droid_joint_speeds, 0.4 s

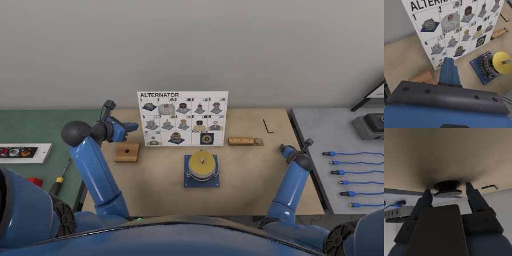R joints 33 2 84 8 -43 168, 525 -478 20, 63 -29 -72, 42 91 0, 78. L joints 29 -3 136 39 -104 139, 456 264 267, 59 -38 -71, -53 -85 1, 0. Torso joints 787. Base. Camera 99 5 849, 53 4 -84, 8 -100 0

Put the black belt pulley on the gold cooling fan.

[0.00, 0.00, 0.01, 0.00, -0.01, 0.00, 0.49, 0.00, 0.00, 0.00, 0.00, 0.00, 0.00, 1.00, 0.000, 0.000, 0.000, 0.000]
